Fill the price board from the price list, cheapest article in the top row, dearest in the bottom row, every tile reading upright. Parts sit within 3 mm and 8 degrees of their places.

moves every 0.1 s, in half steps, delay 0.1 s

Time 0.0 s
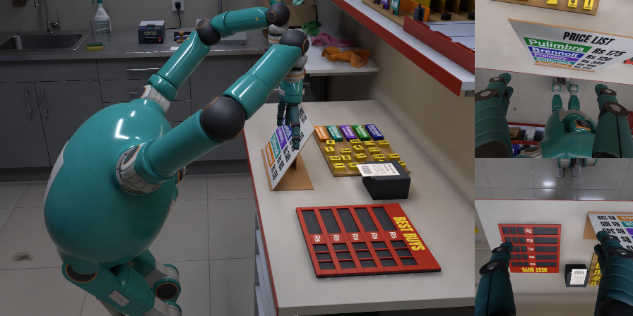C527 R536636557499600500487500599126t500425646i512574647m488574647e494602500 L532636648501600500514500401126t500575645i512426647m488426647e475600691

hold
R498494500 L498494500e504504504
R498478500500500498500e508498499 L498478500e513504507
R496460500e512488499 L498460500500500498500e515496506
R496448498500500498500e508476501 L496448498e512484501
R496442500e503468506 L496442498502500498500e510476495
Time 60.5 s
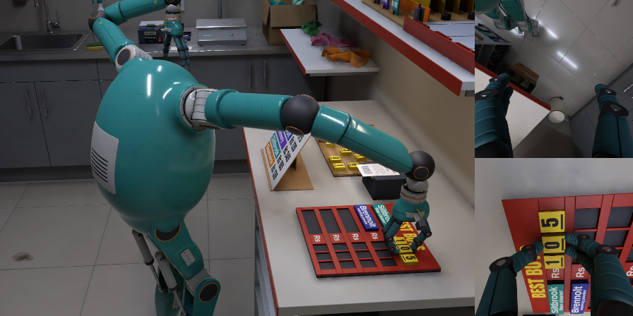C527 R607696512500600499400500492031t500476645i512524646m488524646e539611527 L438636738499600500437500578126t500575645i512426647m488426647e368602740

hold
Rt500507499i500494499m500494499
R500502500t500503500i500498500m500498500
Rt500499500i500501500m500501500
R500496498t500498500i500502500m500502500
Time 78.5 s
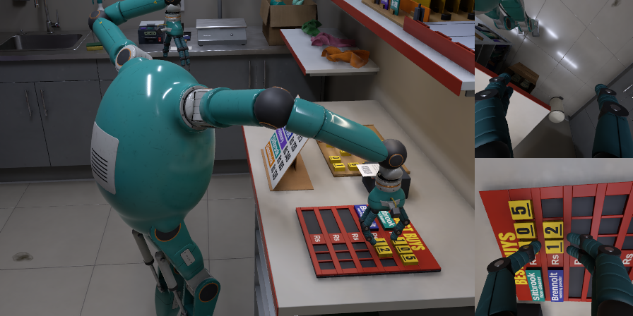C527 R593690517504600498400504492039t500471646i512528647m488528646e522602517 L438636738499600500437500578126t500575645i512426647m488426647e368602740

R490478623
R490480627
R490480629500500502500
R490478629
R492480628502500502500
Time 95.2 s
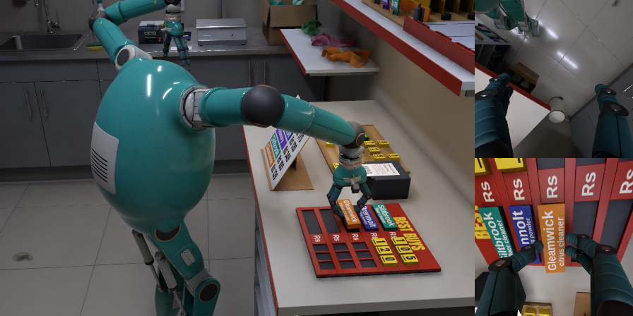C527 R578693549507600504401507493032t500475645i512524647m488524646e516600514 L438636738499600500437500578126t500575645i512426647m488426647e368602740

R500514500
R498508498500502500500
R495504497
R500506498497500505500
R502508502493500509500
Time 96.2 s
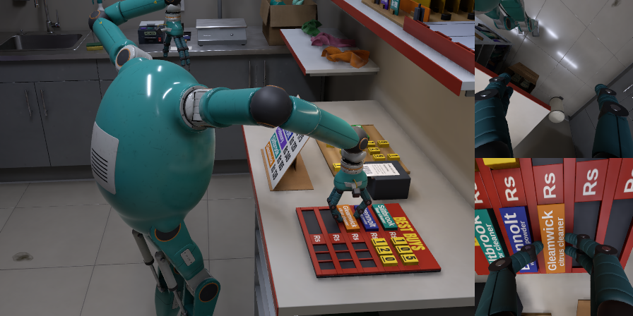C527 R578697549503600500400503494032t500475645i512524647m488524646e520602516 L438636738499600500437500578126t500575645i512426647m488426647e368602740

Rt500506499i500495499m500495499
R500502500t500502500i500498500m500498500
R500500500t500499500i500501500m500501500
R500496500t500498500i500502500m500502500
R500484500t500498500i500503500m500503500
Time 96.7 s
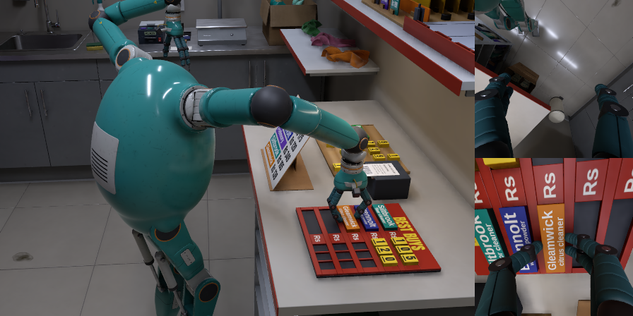C527 R578697549503600500400503494034t500474645i512525647m488525647e521602517 L438636738499600500437500578126t500575645i512426647m488426647e368602740

R501470504
R502466526i500503500m500502500
R504468552t500499500i500502500
R507472574t500499500
R509474588500498502500t500499500
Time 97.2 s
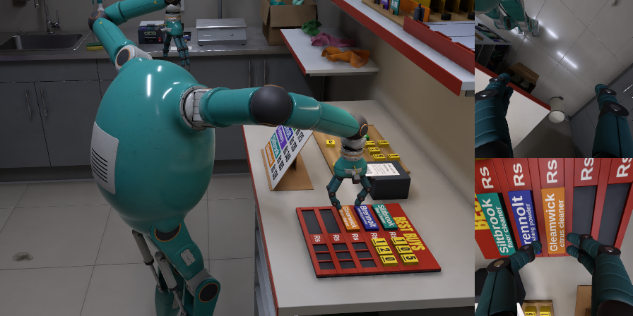C527 R579689557503600500400503494039t500472645i512528647m488528647e521601517 L438636738499600500437500578126t500575645i512426647m488426647e368602740

R508478596t500499500
R508480598
R508482596
R508482596500500502500
R508482596
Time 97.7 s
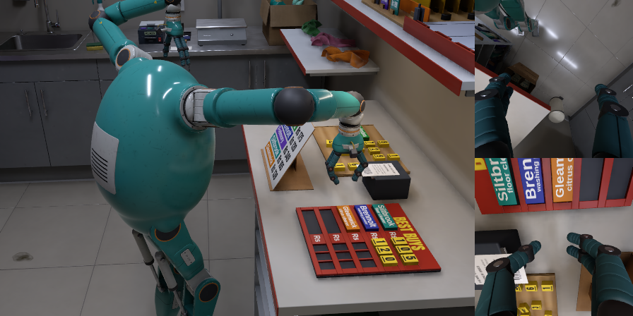C527 R581684580502600500400502493040t500471645i512528647m488528647e534605525 L438636738499600500437500578126t500575645i512426647m488426647e368602740

R508484596
R508494596e556508563
R508506596
R510522594500500500500
R507538588500500502500
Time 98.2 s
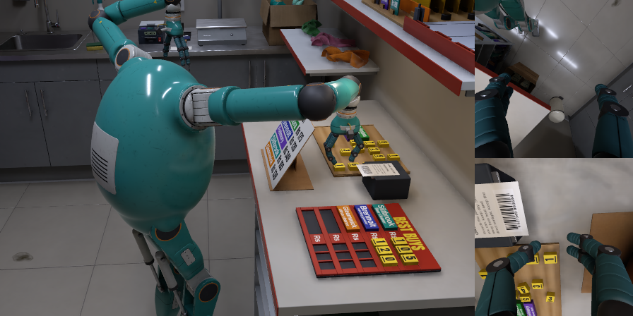C527 R584682609501600500400501493040t500471645i512528647m488528647e550608541 L438636738499600500437500578126t500575645i512426647m488426647e368602740

R507536576
R505532560
R502526542
R502520528
R502512514
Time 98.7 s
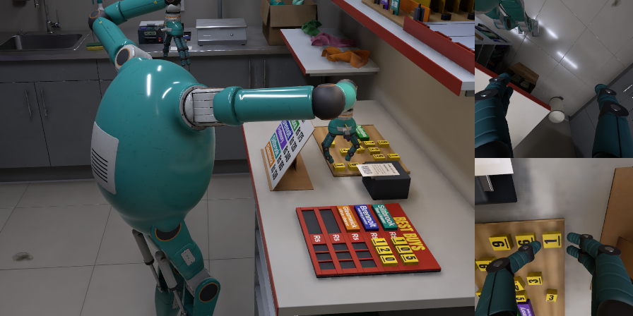C527 R585691626500600500400500493040t500471645i512528647m488528647e559614557 L438636738499600500437500578126t500575645i512426647m488426647e368602740

hold
hold
hold
R500510500500498502500
R502522502
R502526502
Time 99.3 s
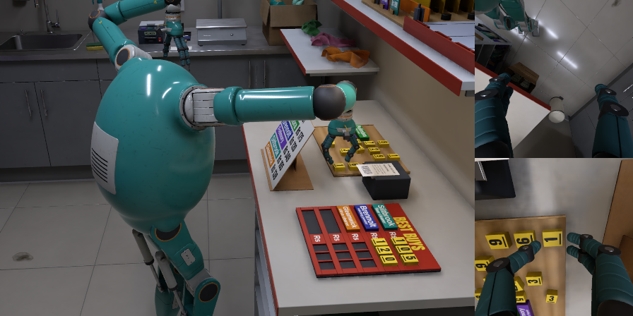C527 R585693627500600500400500493040t500471645i512528647m488528647e560616559 L438636738500600500437500578126t500575645i512426647m488426647e368602740

R500522500t500504500i500495500m500495500e503502506
R500514500t500505500i500494500
R502508500t500505500m500495500
Rt500500501i500498500m500498500
Rt500503499i500497499m500497499
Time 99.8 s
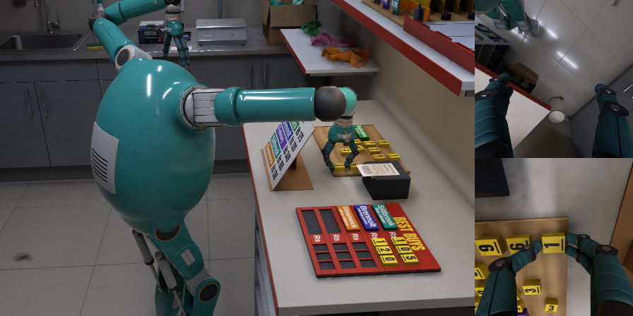C527 R586698627500600500400500492033t500474646i512525647m488525647e560617560 L438636738500600500437500578126t500575645i512426647m488426647e368602740

Rt500507498i500495498m500495498
Rt500510497i500493498m500493498
hold
hold
R500480500
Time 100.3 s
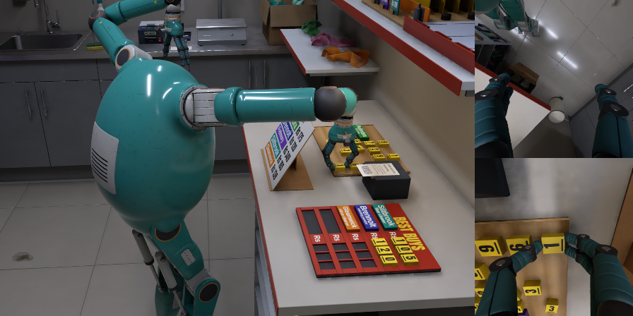C527 R586698627500600500400500492032t500475645i512524646m488523646e560617560 L438636738499600500437500578126t500575645i512426647m488426647e368602740

R499462496
R499454476
R499456450500500498500
R497452424502500498500
R496450404
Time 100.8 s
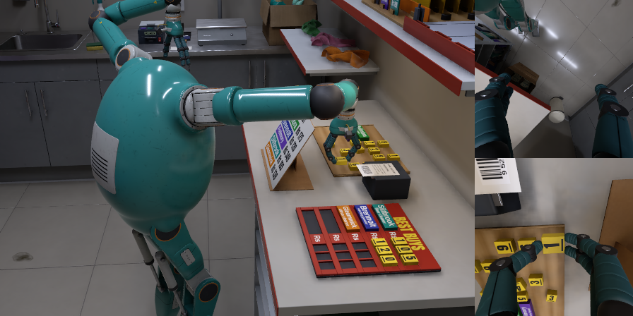C527 R586688620501600501400501492032t500475645i512524646m488523646e558613554 L438636738499600500437500578126t500575645i512426647m488426647e368602740

R496460389502500498500
R495478383502500498500
R495496380502500500500
R495508380502500500500
R494512378502500498500
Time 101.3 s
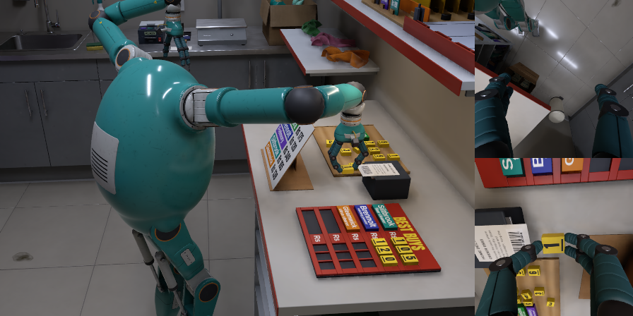C527 R584681589502600503400503492032t500475645i512524646m488523646e541606531 L438636738500600500437500578126t500575645i512426647m488426647e368602740

R494512378502500498500
R494512378502500498500e427486454
R497512379502500498500e432492461
R497512379502500498500
R494512378502500498500
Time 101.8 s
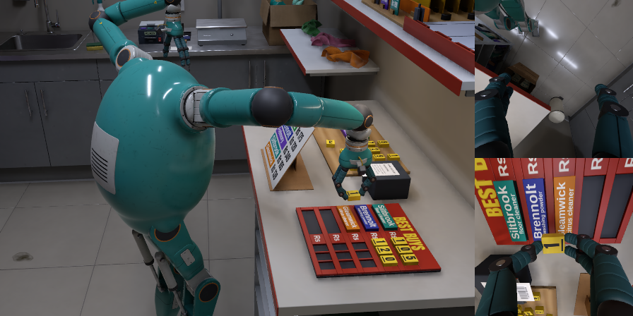C527 R583684555505600505400505492032t500475645i512524646m488523646e521602517 L438636738499600500437500578126t500575645i512426647m488426647e368603741

R494514378502500498500
R497514381502500498500
R497518399502500498500e476506487
R497522422
R498522448
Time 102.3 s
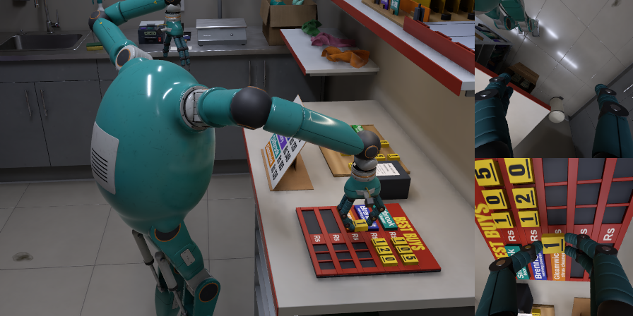C527 R581688525507599508401507493032t500475645i512524646m488523646e510601512 L438636738500600500437500578126t500575645i512426647m488426647e368603740

R499520468500500500500
R500512486
hold
hold
R498510500
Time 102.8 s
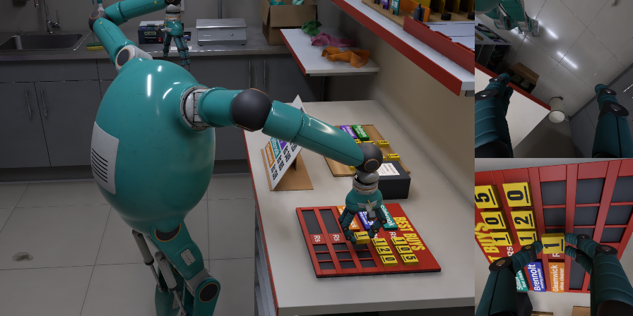C527 R581692519507599508401507492032t500475645i512524646m488523646e510602512 L438636738499600500437500578126t500575645i512426647m488426647e368602740

R498522500
R498520500502500500500
R500514500
R497508496
R497504496496500501500
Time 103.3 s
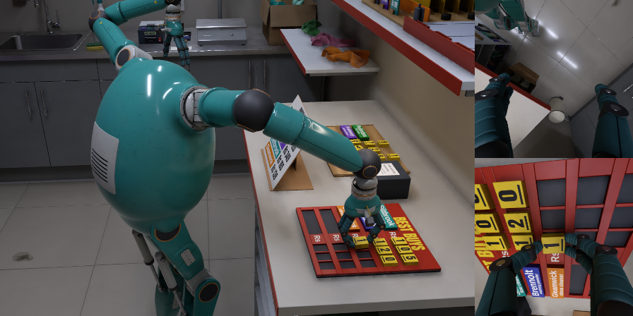C527 R580695519507599508401507493032t500475645i512524646m488523646e511602512 L438636738499600500437500578126t500575645i512426647m488426647e368602740

R500504500490500503500
R503506504485500506500
R503506504489500506500
hold
hold
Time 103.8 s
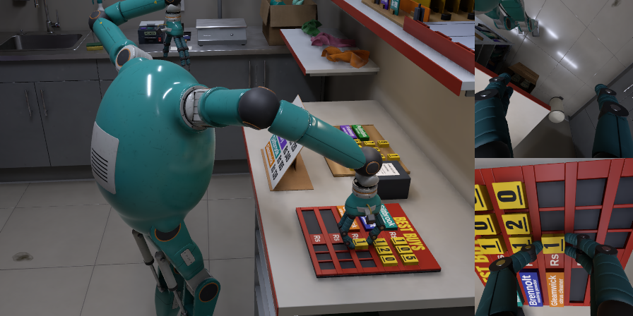C527 R580697519503600500400503492032t500475645i512524646m488523646e514601513 L438636738499600500437500578126t500575645i512426647m488426647e368602740

Rt500507498i500495499m500495499
R500504500t500502500i500498500m500498500
R500502500t500499500i500501500m500501500
R500498500t500498500i500502500m500502500
R500486500t500497500i500504500m500504500
R501470504
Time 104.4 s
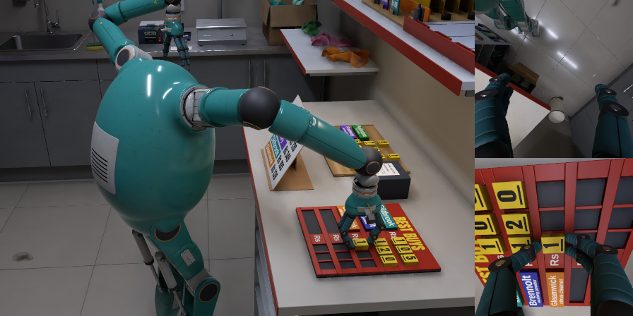C527 R580697519503600500400503492035t500473646i512525646m488525647e514601513 L438636738499600500437500578126t500575645i512426647m488426647e368602740

R502464526
R506468556e500500500
R510470585i500501500e513504504
R514472607e528504510
R513476617500500502500e541506516
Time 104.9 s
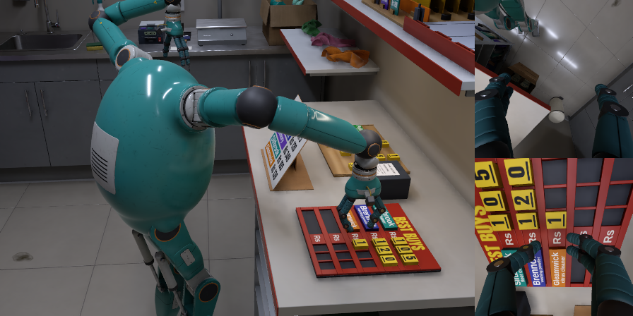C527 R581689527503600500400503492040t500471646i512527646m488528647e513601513 L438636738499600500437500578126t500575645i512426647m488426647e368602740

R513476619
R514478621
R514478621500500502500
R514478621
R514480621
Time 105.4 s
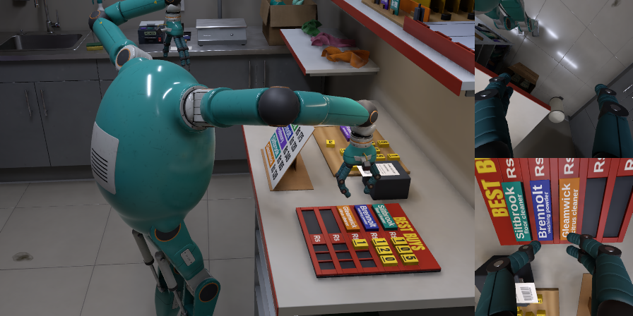C527 R586682563502600500400502492040t500471646i512528646m488528647e527603520 L438636738499600500437500578126t500575645i512426647m488426647e368602740

R514484621
R516490621
R516496623
R514500623500502502500e567512585
R514508623
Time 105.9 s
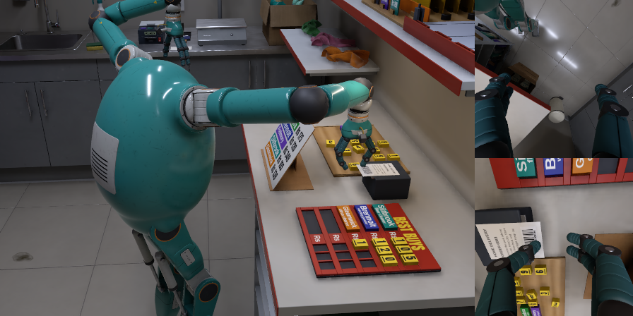C527 R590679596502600500400502492040t500471646i512528646m488528647e546608536 L438636738499600500437500578126t500575645i512426647m488426647e368602740

R516516621
R514524621
R514526621
R513528619
R513530615
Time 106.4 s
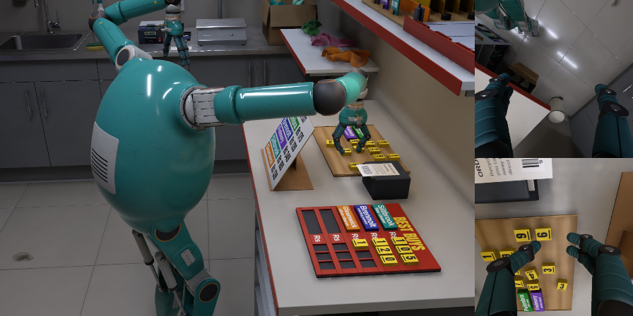C527 R594683629501600500400501493040t500471646i512528646m488528647e561613564 L438636738499600500437500578126t500575645i512426647m488426647e368602740

R512528599500500500500
R510526579
R506522554502500500500
R504518530
R502510512
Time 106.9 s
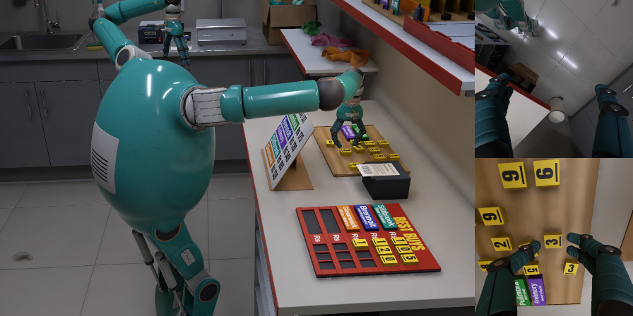C527 R597691654500600500400500493040t500471646i512528646m488528647e564620588 L438636738499600500437500578126t500575645i512426647m488426647e368602740

R501504504
hold
hold
R500512500500498500500
R500522500
R500526500
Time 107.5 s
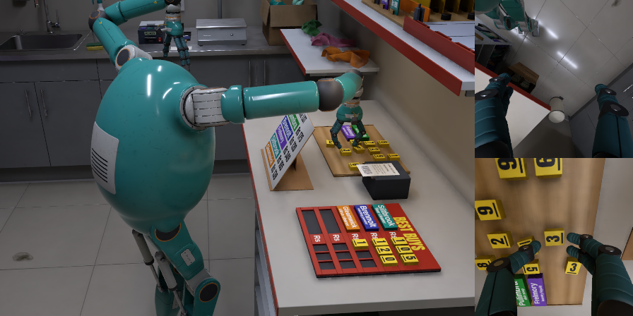C527 R597693655500600500400500493040t500471646i512528646m488528647e564622590 L438636738499600500437500578126t500575645i512426647m488426647e368602740

R500522500t500505500i500496500m500496500
R500516500t500506500i500495500m500495500
R500508500t500506500m500495500
R500504500t500501500i500499500m500499500
Rt500504498i500498499m500498499
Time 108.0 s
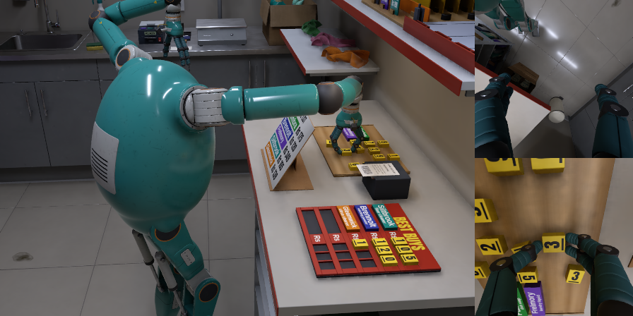C527 R597698655500600500400500492034t500474646i512525647m488525647e564624590 L438636738499600500437500578126t500575645i512426647m488426647e368602740

Rt500508498i500495499m500495499
Rt500510497i500493498m500493498
hold
hold
R500482500
R499462494
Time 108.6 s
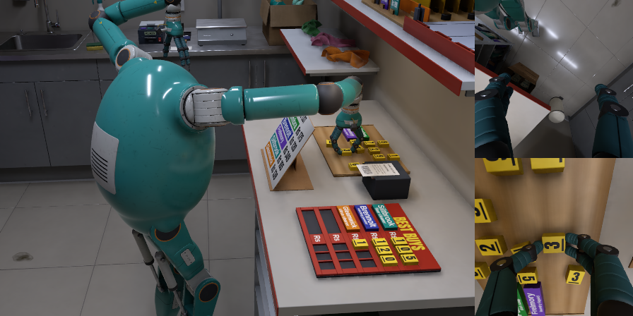C527 R597698655500600500400500492032t500476645i512524646m488524646e564624590 L438636738499600500437500578126t500575645i512426647m488426647e368602740

R496452472
R494456444
R491458412502500500500e493462410
R490458388
R488460376502500498500
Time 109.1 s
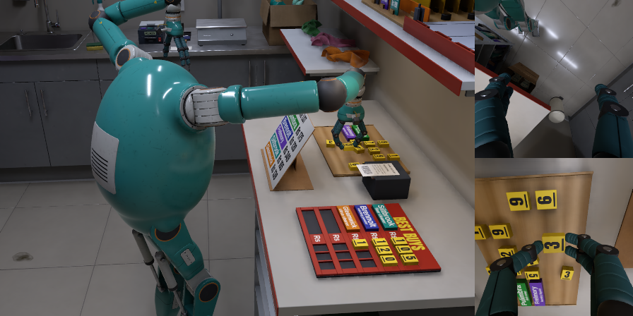C527 R596687644501600501400501492032t500476645i512524646m488524646e563617577 L438636738499600500437500578126t500575645i512426647m488426647e368602740

R485464373
R486466373
R487470372502500500500
R487480370
R487494369
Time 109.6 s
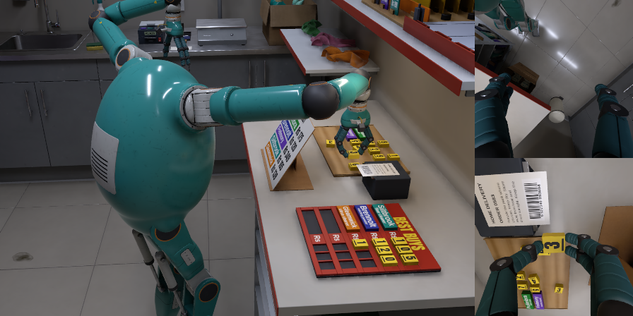C527 R592676606503600503400503492032t500476645i512524646m488524646e552609545 L438636738499600499437500578126t500575645i512426647m488426647e368602740

R487506369500500500500
R487512370502500498500
R485518369
R487520369
R487520370502500500500e429488456
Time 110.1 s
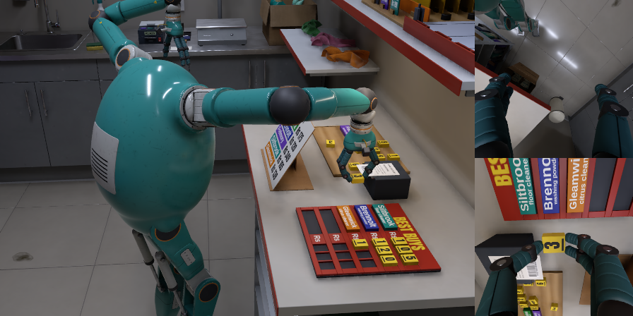C527 R588679570504600504400504492032t500476645i512524646m488524646e532603523 L438636738500600500437500578126t500575645i512426647m488426647e368602740

R487522370e432492461
R487522370502500498500e439494470
R487522369e446492478
R487520370500500498500e457496482
R488520374502500498500e465500485
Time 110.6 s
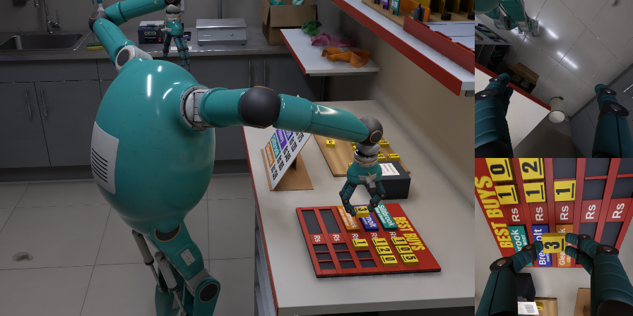C527 R584685535505600506400506492032t500476645i512524646m488524646e514601514 L438636738500600500437500578126t500575645i512426647m488426647e368603740

R490524392e480504491
R492526414e491506495
R496524444
R497520466500500498500
R500512486
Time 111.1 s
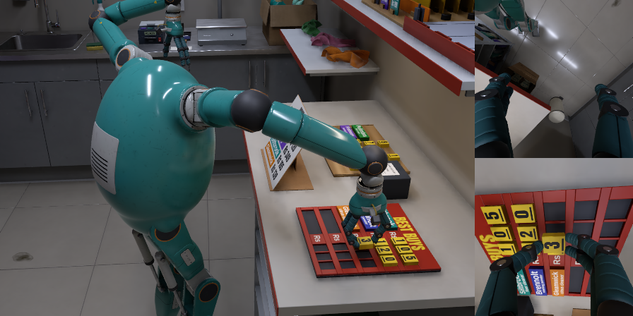C527 R581691511506600507401507492032t500476645i512524646m488524646e510602511 L438636738499600500437500578126t500575645i512426647m488426647e368602740

hold
hold
hold
hold
R498508500502498500500
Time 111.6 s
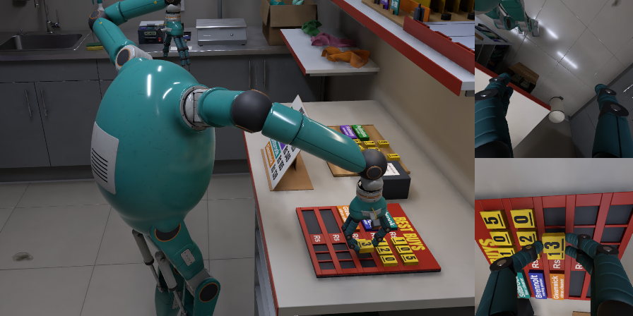C527 R581692510507600507401507492032t500476645i512524646m488524646e510602511 L438636738499600500437500578126t500575645i512426647m488426647e368602740

R498518500
R500518500502500498500
R500512500
R498508498
R497506496498500500500
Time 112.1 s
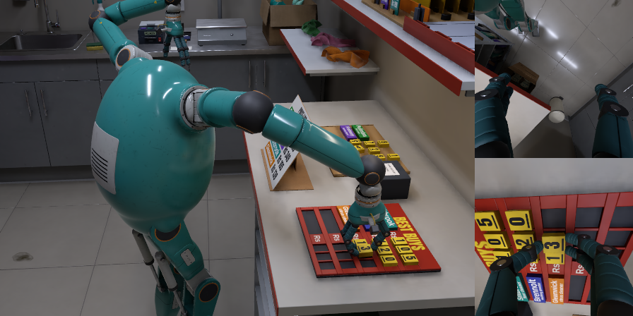C527 R581695510508599508401508492032t500476645i512524646m488524646e511603511 L438636738499600500437500578126t500575645i512426647m488426647e368602740

R500506500491500505500
R501506504485500508500
R501504504489500506500
R500502502
hold
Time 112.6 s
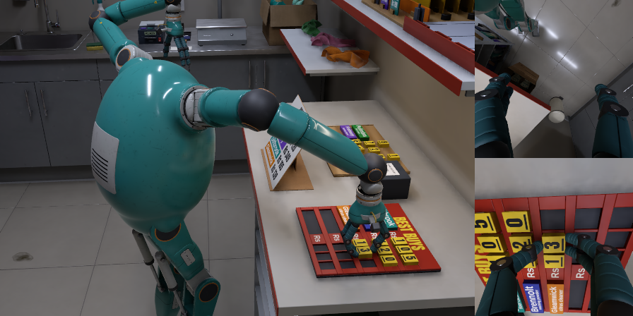C527 R581697510504600500400504491032t500476645i512524646m488524646e514602513 L438636738499600500437500578126t500575645i512426647m488426647e368602740

hold
Rt500507498i500495499m500495499
R500502500t500502500i500498500m500498500
Rt500499500i500501500m500501500
R500498500t500498500i500502500m500502500
R500484498t500497500i500504500m500504500
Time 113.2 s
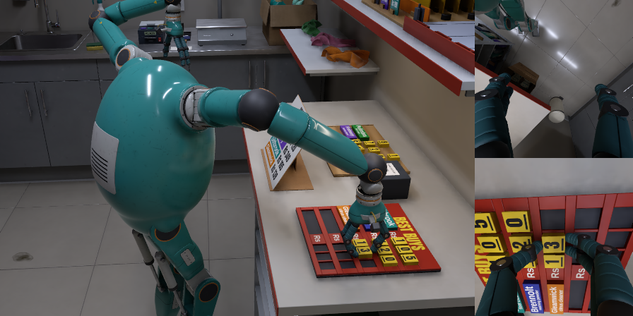C527 R581697510504600500400504491033t500474646i512525646m488524646e514602513 L438636738499600500437500578126t500575645i512426647m488426647e368602740

R501470504
R508464527i500501500m500501500
R516466554m500501500
R526470583
R534474606500500502500e536508513
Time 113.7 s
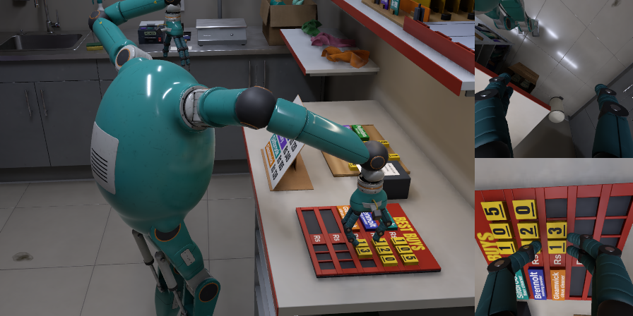C527 R583690516504600500400504491039t500472646i512528646m488528646e513601513 L438636738499600500437500578126t500575645i512426647m488426647e368602740

R537476616e547514517
R538476620
R538480620
R538480620500500502500
R538478620
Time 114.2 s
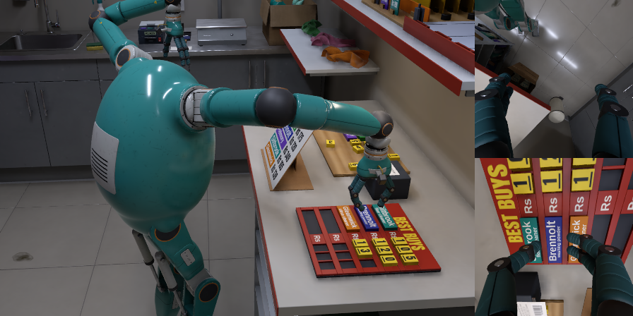C527 R593683547503600500400503491039t500471646i512528646m488528647e525603519 L438636738499600500437500578126t500575645i512426647m488426647e368602740

R538478620
R538480620500502500500
R538482620
R538488620500500502500e568512579
R538496620
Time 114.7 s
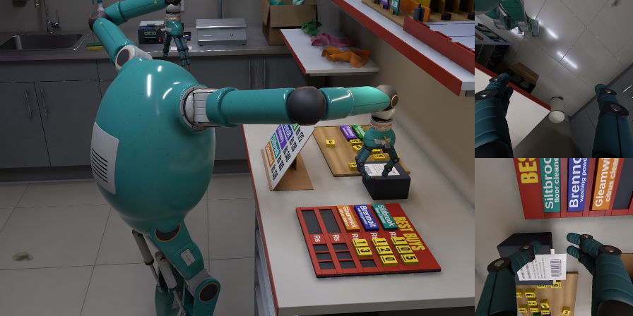C527 R603678580502600500400502492039t500471646i512528646m488528647e544608534 L438636738499600500437500578126t500575645i512426647m488426647e368602740

R538500622
R538502622
R538512620500500500500
R535524618
R535536614500500500500
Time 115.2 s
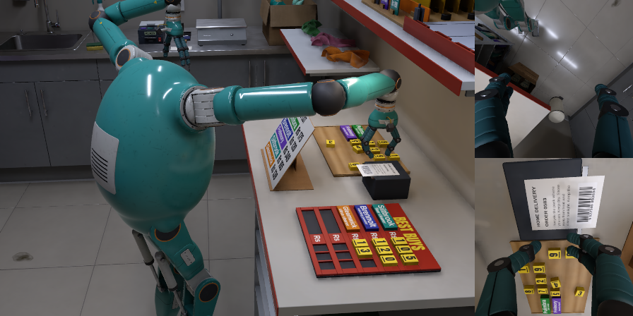C527 R613678609501600500400501492039t500471646i512528646m488528647e560613561 L438636738499600500437500578126t500575645i512426647m488426647e368603740

R534544610i500501500
R530544593
R525538573
R517530550502500500500
R509522531
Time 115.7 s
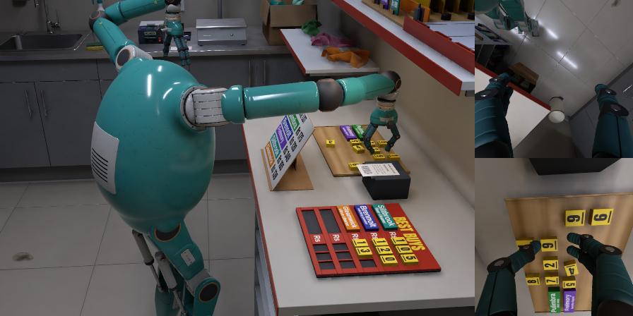C527 R622688638500600500400500492040t500471646i512528646m488528647e564623593 L438636738499600500437500578126t500575645i512426647m488426647e368603740

R506512513
hold
hold
hold
R500512500
